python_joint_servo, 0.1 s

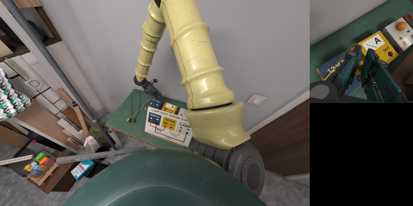R joints 130 14 3 111 -66 -53 -20, 628 -421 195, -21 -57 -80, -94 34 0, 12. Torso joints 830. Base. Head -34 49. Camera 115 -45 816, 55 -36 -75, -55 -83 0
arm.servo_j([2.271, 0.242, 0.048, 1.943, -1.157, -0.931, -0.353])
arm.gripper.move(0.012)
torso.move(0.830)
base.move(0.000, 0.000, 0.000)
head.move(-0.586, 0.850)

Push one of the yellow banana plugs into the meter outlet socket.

arm.servo_j([2.163, 0.134, -0.005, 1.894, -1.080, -1.128, -0.296])
arm.gripper.move(0.000)
head.move(-0.584, 0.850)
